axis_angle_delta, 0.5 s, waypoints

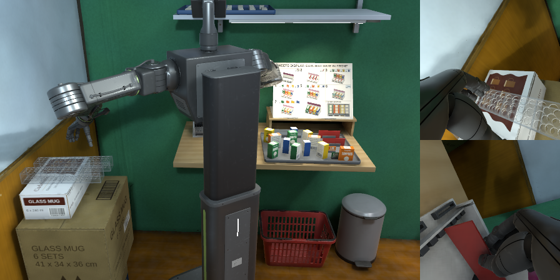R 575 -256 66, 41 -5 -91, 37 92 11, 0, tips 12 33 104, 20 44 106, 5 44 105, -9 36 47, -18 35 43. L 342 429 181, 0 0 -100, -90 -43 0, 81, tips 13 10 103, 18 -89 104, 3 -90 105, -11 -90 102, -24 -88 86. Base. Camera -1145 663 802, 80 -45 -40, -49 -87 0

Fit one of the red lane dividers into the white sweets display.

right position: 0.0 0.0 -0.5; rotation: 0.63 0.78 0.07 1.5; thumb: 0.0 1.1 -0.4; index: -0.2 -0.7 -0.3; middle: 0.0 -0.6 -0.3; ring: 0.0 -0.1 0.0; little: 0.0 0.0 0.0
left position: 0.0 0.0 0.0; rotation: 0.83 -0.55 0.03 0.1
